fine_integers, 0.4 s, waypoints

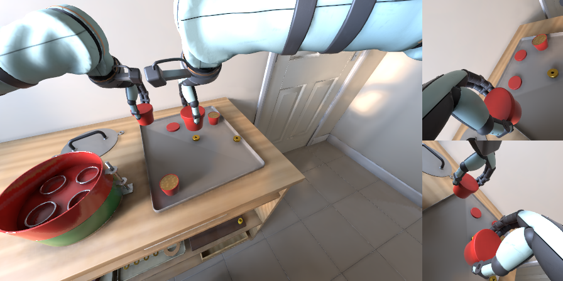R 514 77 223, 0 0 -100, 89 45 0, 52, tips 12 6 104, 18 71 105, 3 72 105. L 563 229 198, 0 0 -100, -100 -8 0, 53, tips 13 -7 104, 18 -72 105, 3 -72 105. Base. Head 4 29. Camera 218 8 413, 72 6 -69, 7 -100 -2
51375,7697,22310,-16532,-26714,-1,5245,1216,623,10425,1832,7078,10516,344,7177,10510,56304,22925,19756,23074,-21299,-25,5254,1252,-710,10438,1751,-7216,10513,349,-7232,10511,0,0,0,682,5037

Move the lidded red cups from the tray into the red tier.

51392,7383,22300,-16528,-26702,-35,3760,1366,2350,10275,1700,5962,10406,306,6589,10432,56308,22649,19831,23072,-21303,-25,3751,1372,-2419,10287,1739,-6118,10472,322,-6601,10425,-11,1349,756,684,5057
